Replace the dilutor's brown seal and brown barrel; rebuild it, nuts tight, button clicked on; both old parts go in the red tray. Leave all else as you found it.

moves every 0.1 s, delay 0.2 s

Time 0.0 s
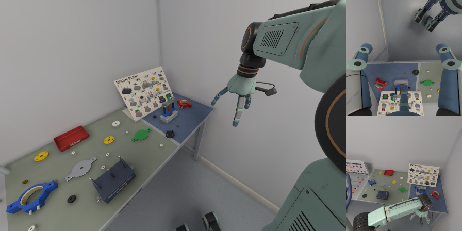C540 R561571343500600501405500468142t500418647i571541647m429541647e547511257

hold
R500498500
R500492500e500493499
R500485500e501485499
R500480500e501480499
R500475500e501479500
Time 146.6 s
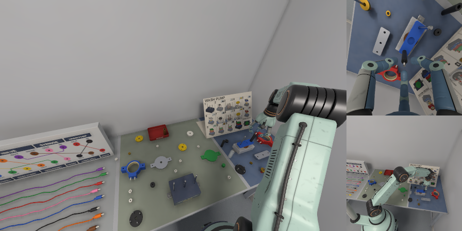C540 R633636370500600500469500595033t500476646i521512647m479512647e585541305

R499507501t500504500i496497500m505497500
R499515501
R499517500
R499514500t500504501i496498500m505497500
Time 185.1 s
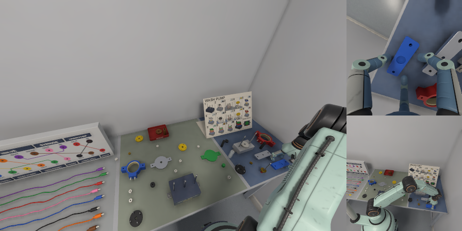C540 R666664339500600500469500595065t500459647i535520647m465520647e607552298

R499511499t500506499i493496499m507496499
R499512500t500505500i495498500m505498500
R500510500i496497500
R500505500t500504500i496498500m504498500
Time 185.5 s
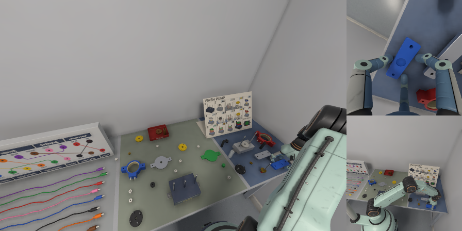C540 R665668338500600500469500595053t500465646i529517646m471517646e608554299

Rt500502499i498498499m502498499
Rt500505498i494496498m506496498
Rt500507498i492494497m508494497
hold
Rt500509498i493494498m507494498
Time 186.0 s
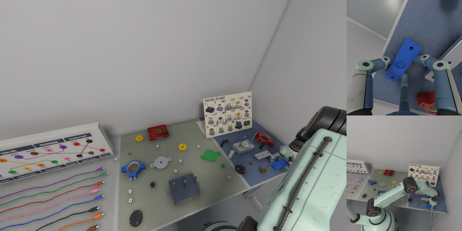C540 R666669338500600500469500595048t500467646i527516646m474516646e609554299

Ri495495498m505495498
hold
Ri496494498m504494498
hold
R500497500
R498487502
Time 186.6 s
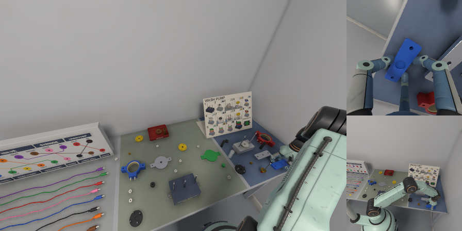C540 R665669338500600500469500595043t500468646i524515646m477515646e609554299

R493475505
R484466511i497493498m503493498
R477463516
R472463520
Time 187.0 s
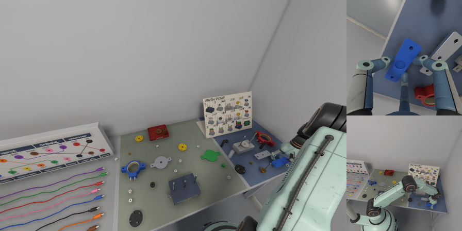C540 R662660341500600500469500595043t500467647i524515646m476515646e604549298

R470466522
R468467523
R467469523
R466470524
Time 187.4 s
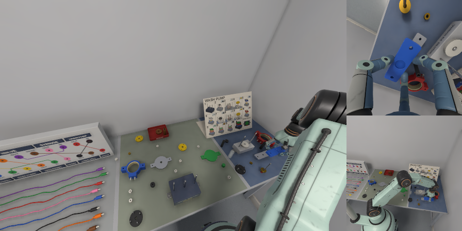C540 R649644350500600500470500595043t500467647i524514646m476514646e593540298

R465471525
R464474526
R464477525
R467485523i498493499m502493499
